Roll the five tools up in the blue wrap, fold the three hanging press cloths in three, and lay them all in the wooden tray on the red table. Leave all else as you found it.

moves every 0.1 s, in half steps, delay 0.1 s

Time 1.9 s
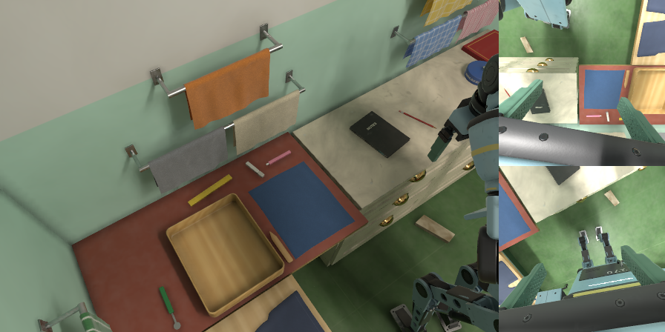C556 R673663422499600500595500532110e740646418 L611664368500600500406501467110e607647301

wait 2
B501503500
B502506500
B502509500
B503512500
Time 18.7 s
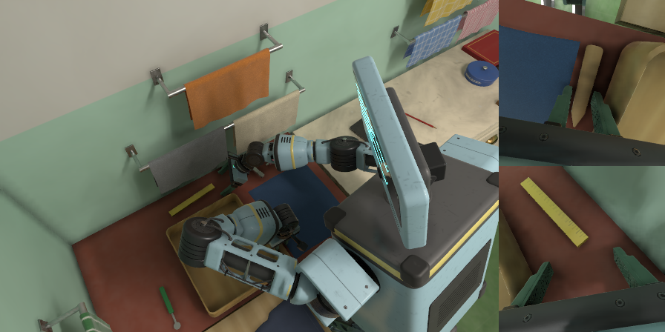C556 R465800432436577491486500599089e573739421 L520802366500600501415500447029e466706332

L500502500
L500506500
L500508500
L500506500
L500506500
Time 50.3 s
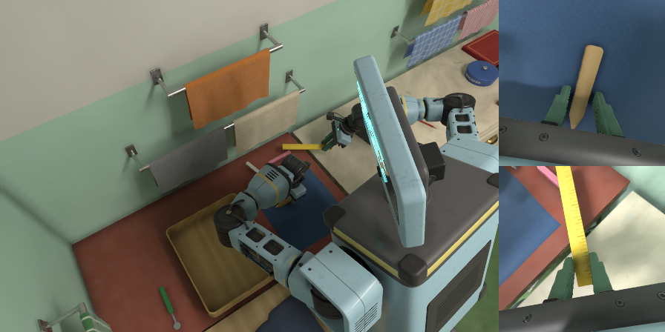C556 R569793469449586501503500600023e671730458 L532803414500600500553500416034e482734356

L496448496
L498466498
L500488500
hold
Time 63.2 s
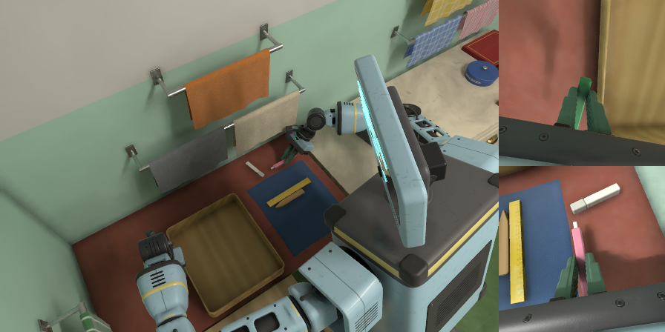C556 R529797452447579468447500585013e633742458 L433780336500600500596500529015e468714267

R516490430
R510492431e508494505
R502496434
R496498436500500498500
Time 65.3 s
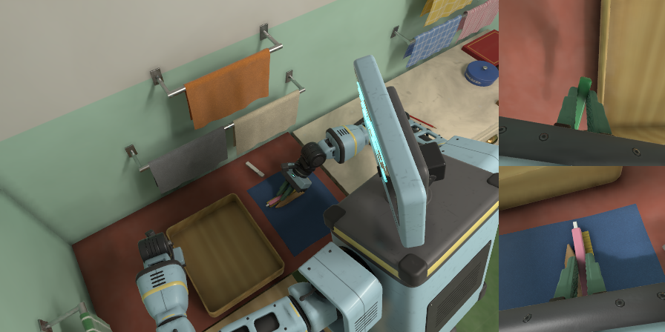C556 R522800415448579466445500584013e623747455 L433780336500600500596500529015e468715267

hold
R500502500
R500504500
R500506500
R500506500
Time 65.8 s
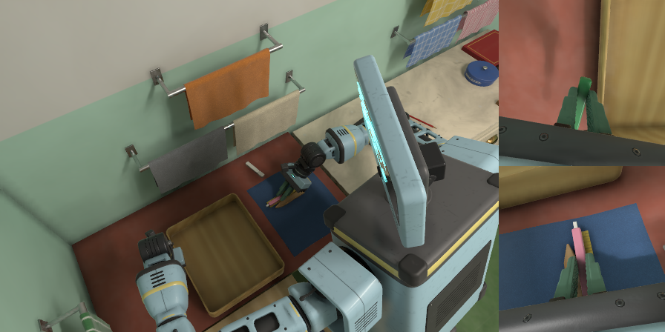C556 R522800415448579466445500584013e623747454 L433780336500600500596500529015e468715267

R500506500
R500506500
R500506500
R500506500
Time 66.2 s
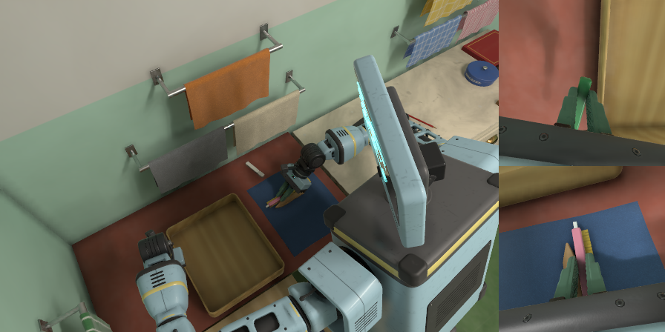C556 R522802415448579466445500584013e623748454 L433780336500600500596500529015e468715267

R500500500
hold
hold
hold
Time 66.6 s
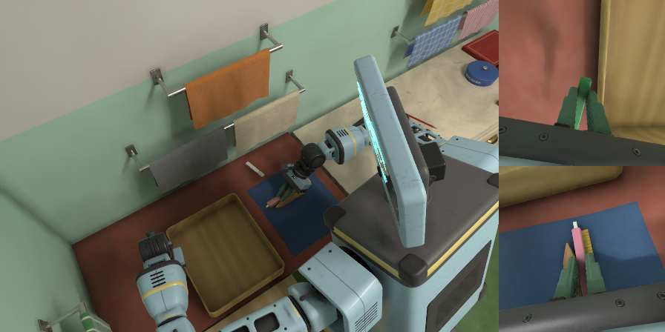C556 R522802415448579466445500584013e623748454 L433780336500600500596500529015e468715267

hold
hold
R500502500500502498511
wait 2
R500500500
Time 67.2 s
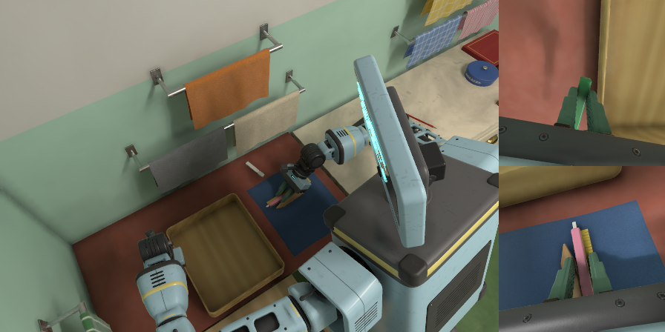C556 R522802415448579466446500584023e623748454 L433780336500600500596500529015e468715267

R502496502
R504490502
R506482503
R506474503500500500503
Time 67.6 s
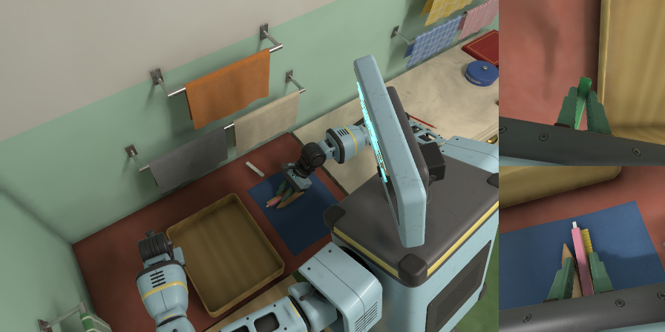C556 R523800415449579467446500584024e624747454 L433780336500600500596500529015e468715267

R504482504
hold
hold
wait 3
R496494504500508500500
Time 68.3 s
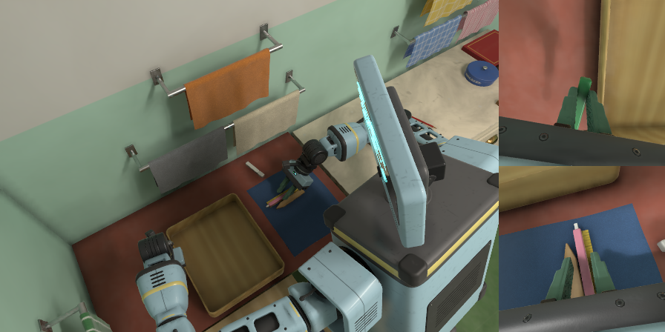C556 R523797416449579467446500584027e625745455 L433780336500600500596500529015e468715267

R493490509500516498503
R491488513502524498500
R491486517504530496500
R490486519502532496500
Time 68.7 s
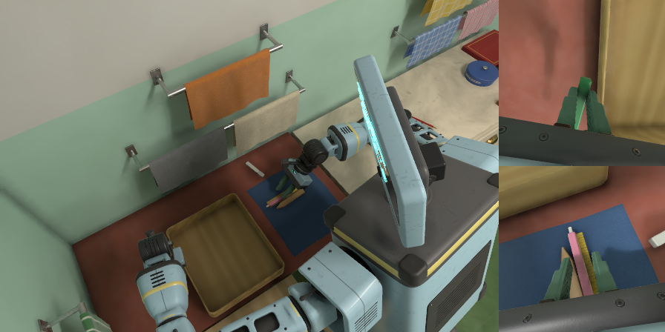C556 R522795417446580473456500590030e625745455 L433780336500600500596500529015e468715267

R488488521502532496504
R486492521502530498500
R484494521502530498500
R486498523500530498500
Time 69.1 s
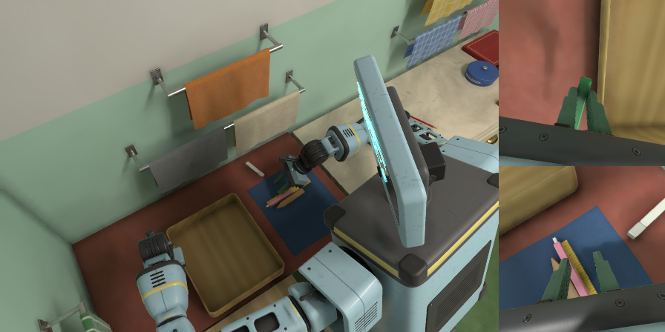C556 R519793423443581489481500598034e622746454 L433780336500600500596500529015e468715267

R484500523500530498500
R482500524500530498500e481502494
R482502526500530498503
R480504526502532498500
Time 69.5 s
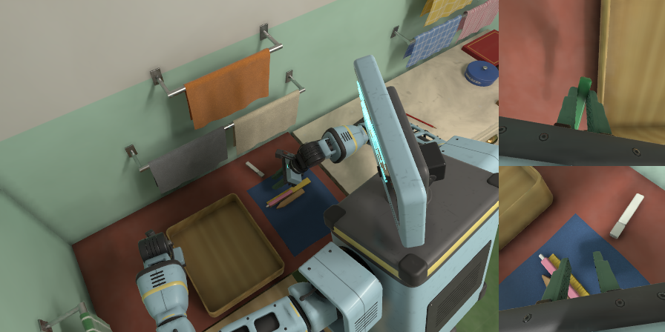C556 R516792427443582501502501600034e619747453 L433780336500600500596500529015e468715267

R480504526500532500500
R478504528500530500500
R477506530500530498500
R474506528500532498500
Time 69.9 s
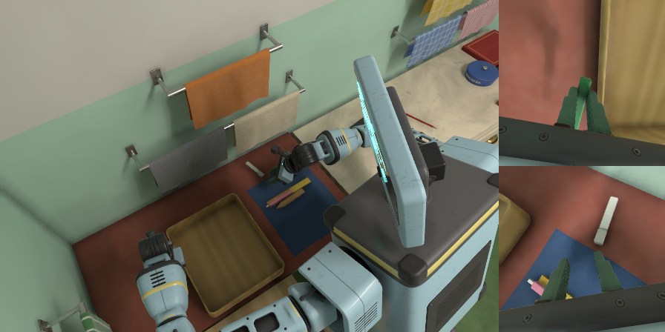C556 R511793434446583515528500596037e612749449 L433780336500600500596500529015e468715267

R476508528500532498503
R475510530500532498500
R473512532500534500500
R471514533500532500500e460498475
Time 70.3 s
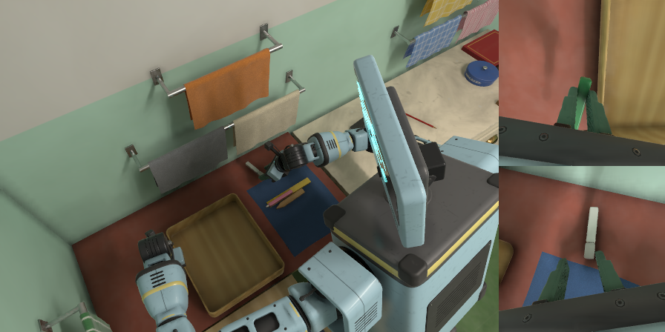C556 R506795440452584526548501588040e606750446 L433780336500600500596500529015e468715267

R473516530500530498500e458494476
R478512526500526498500
R485510517500518500500
R491504509
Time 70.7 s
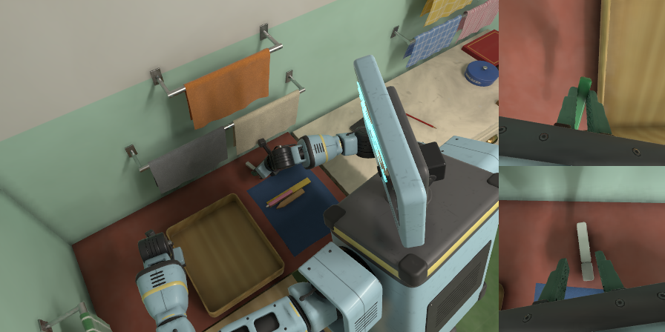C556 R500798447460584536567500574040e598750440 L433780336500600500596500529015e468715267

R498502502500502500500
hold
hold
R498504502500500500497
R495510506500500500494
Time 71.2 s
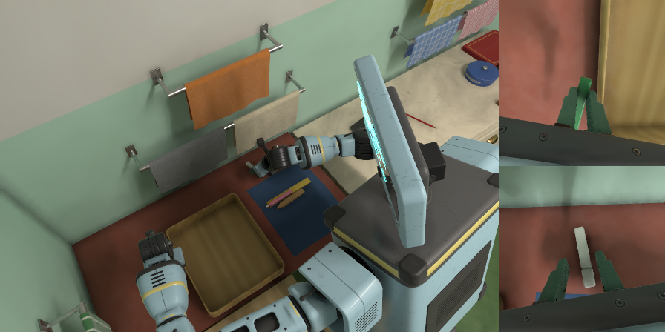C556 R499799448461584538570500571040e596750439 L433780336500600500596500529015e468715267

R493516509
R493518511502500500500
R495516506
R496512504
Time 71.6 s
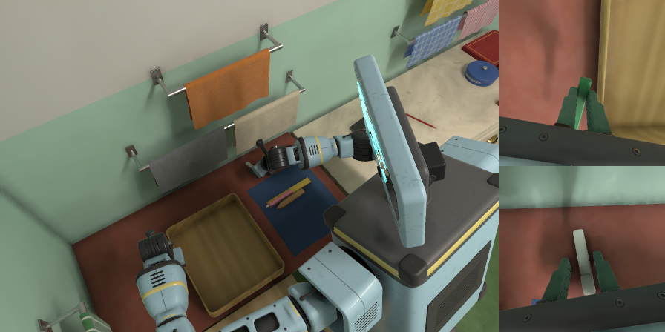C556 R498802450461584538570500571034e595751437 L433780336500600500596500529015e468715267

hold
hold
R500500500500500502482
hold
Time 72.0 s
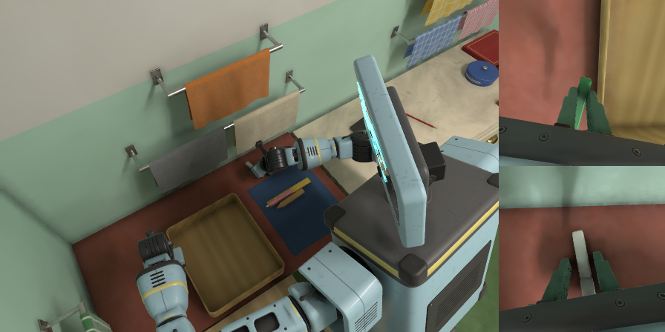C556 R497804450461584538570500572034e595751437 L433780336500600500596500529015e468715267

hold
hold
R500500500500500498492
hold
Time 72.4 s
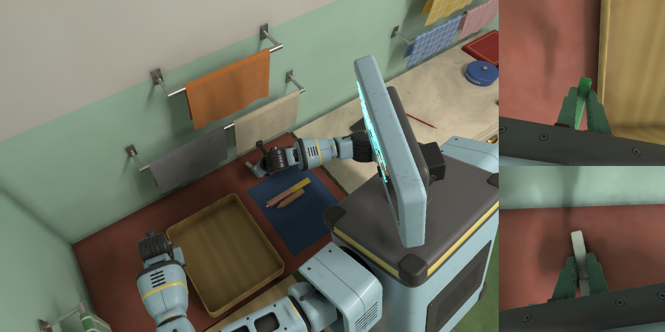C556 R497804450461583538570500571015e595751437 L433780336500600500596500529015e468715267

hold
hold
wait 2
R509486493500496500500
R521474486500488500500
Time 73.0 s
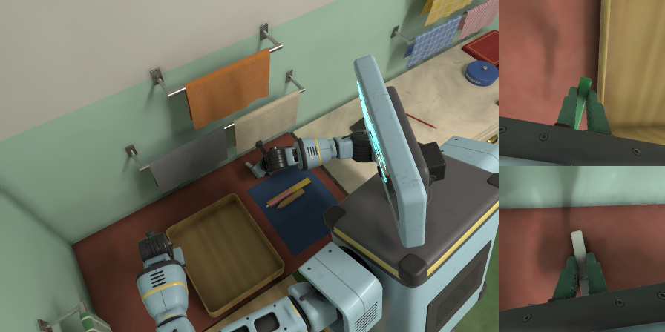C556 R498803450461584538570500572015e595751437 L433780336500600500596500529015e468715267

R531470481498480502500
R538474477498476500500
R540480478500474500500e549492536
R540486480500470500500
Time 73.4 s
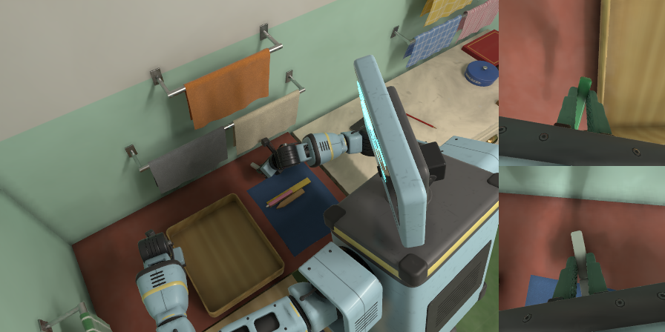C556 R506797445454583530556500583015e606750445 L433780336500600500596500529015e468715267

R539490483500468500500
R539492485500468500500
R539494487498468500500
R539494489498466500500
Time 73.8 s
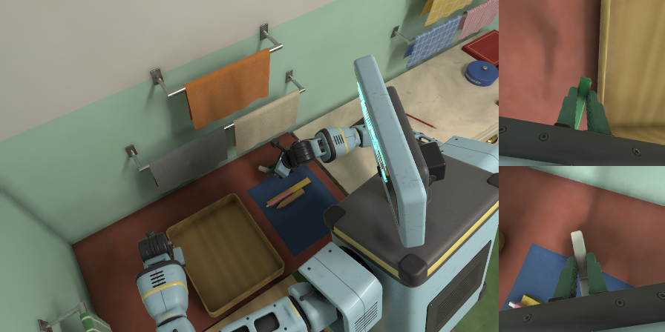C556 R515795441448584518534500594015e617749451 L433780336500600500596500529015e468715267

R539496489500466500500
R539496489500466500500
R537496489500466500500
R537498489500466500500
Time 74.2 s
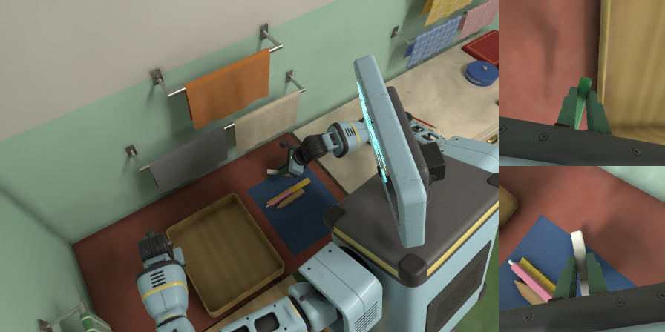C556 R522794439445583506511500599015e625747455 L433780336500600500596500529015e468715267

R537500489500466500500e538478517
R535500487500466500500
R535502487500468500500
R535504487500468500500
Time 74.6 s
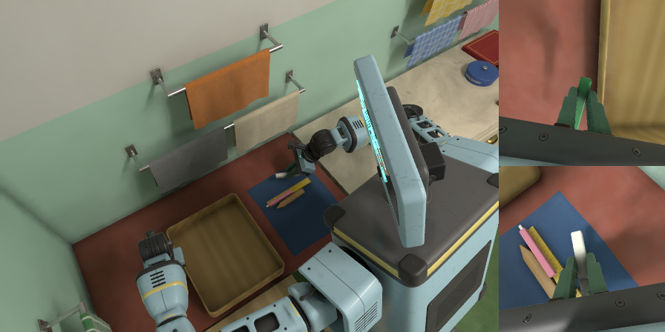C556 R531794436446583490482500598015e635742459 L433780336500600500596500529015e468715267

R535508487500468500500
R535512485500468500500
R535514485500466500500
R531514487500468500500
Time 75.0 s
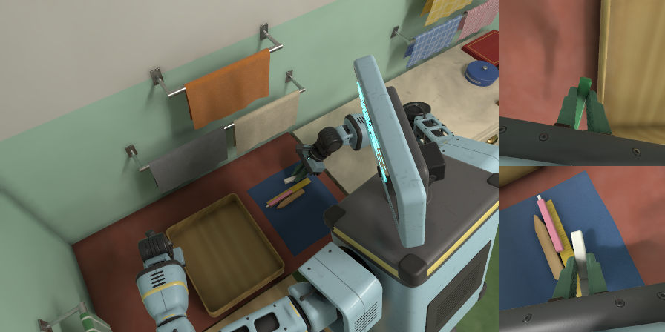C556 R538796433449584479461499592015e640741459 L433780336500600500596500529015e468715267

R523512490500474500500
R517510492500482500500
hold
hold
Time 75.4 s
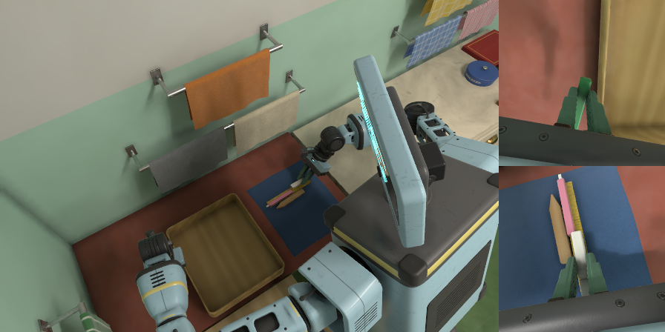C556 R543798431453583471446500584015e643741459 L433780336500600500596500529015e468715267

hold
R500504500500498498500
R498508500500496498500
R498510500
R498510500500498500500
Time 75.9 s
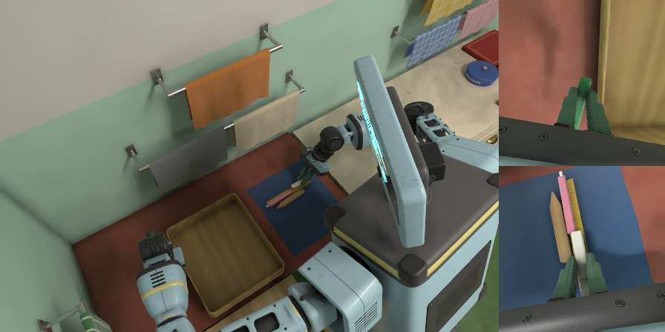C556 R543799431455584470444500583015e642742459 L433780336500600500596500529015e468715267

R500506500500498500500
hold
hold
hold
R500502500
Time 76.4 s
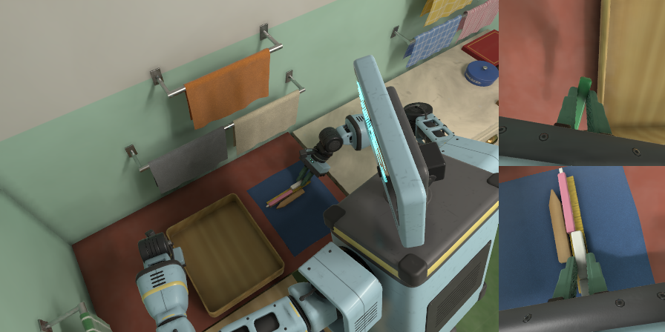C556 R543800431455584469444500583015e642742459 L433780336500600500596500529015e468715267

R500504502
R500506500
R500506500
R500506500
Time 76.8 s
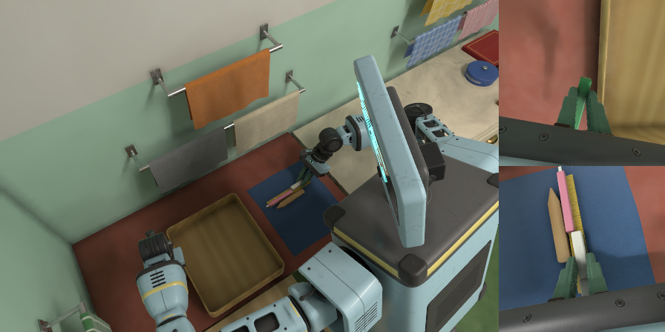C556 R543801431455584469444500583015e642742459 L433780336500600500596500529015e468715267

R500506500
R500508500
R500510500
R500500500
R502500500
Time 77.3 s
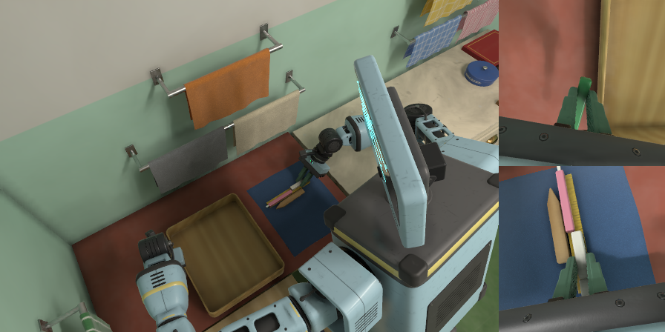C556 R542802431455584469444500583015e642743459 L433780336500600500596500529015e468715267

hold
hold
hold
hold
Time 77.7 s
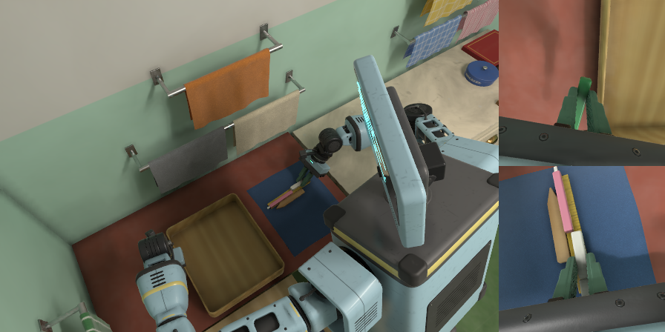C556 R543802431455584469444500583015e642743459 L433780336500600500596500529015e468715267

hold
hold
R500500500502500500512
hold
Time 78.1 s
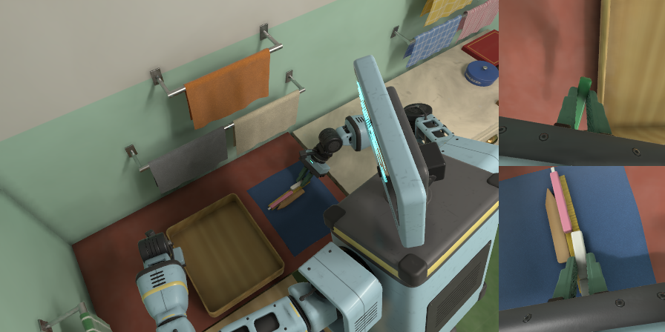C556 R543802431455584469444500583015e642743459 L433780336500600500596500529015e468715267

R500502500500502500500
R500500500
R502496502
R504490504
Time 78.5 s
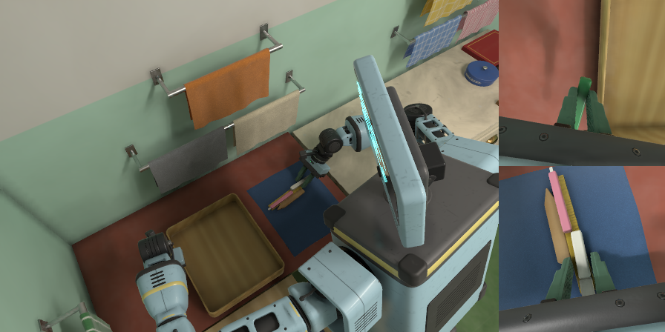C556 R543801431455584470444500583027e642743459 L433780336500600500596500529015e468715267

R506480503
R508472505
R504478504
hold
